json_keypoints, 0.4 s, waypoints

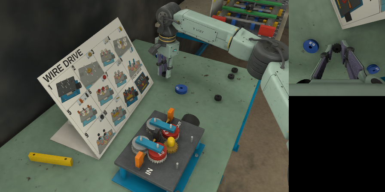R 752 -393 869, 0 0 -100, 93 -36 0, 23. Base. Camera 401 397 1467, 38 -66 -65, -87 -49 0
{"arm": {"points": [751.7, -392.1, 988.6, 731.9, -384.7, 868.5, 772.4, -400.4, 868.7]}, "base": [0.0, 0.0, 0.000]}

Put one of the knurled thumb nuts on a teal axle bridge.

{"arm": {"points": [721.7, -310.7, 1027.8, 711.8, -313.5, 907.8, 731.7, -308.9, 907.8]}, "base": [0.1, -0.2, 0.000]}
